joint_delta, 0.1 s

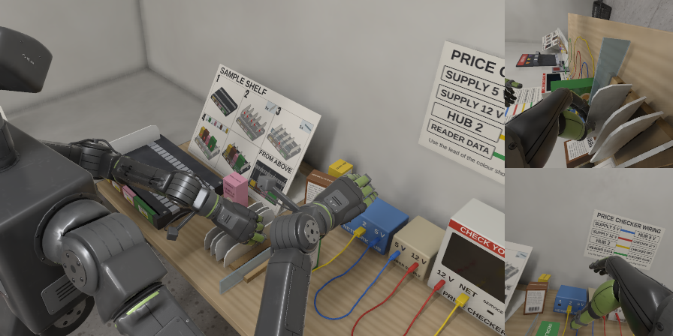R joints -13 61 23 130 -145 46 -119, 482 -370 262, 64 26 -73, 76 -35 54, 96, tips 15 -12 123, 21 106 124, 4 106 125, -13 107 122, -28 104 102. L joints 54 5 -81 95 23 -52 -22, 450 -184 68, 71 -9 -70, 17 98 5, 0, tips 15 -40 124, 23 -53 125, 6 -54 125, -9 -40 61, -20 -39 54. Torso joints 471. Base. Camera -190 -676 887, 63 49 -61, 62 -79 0

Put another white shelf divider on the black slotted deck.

Rt500500500r500500500 L507499504507508491500501t501489495i499506498m500506497r500500498l500500498 B500500500
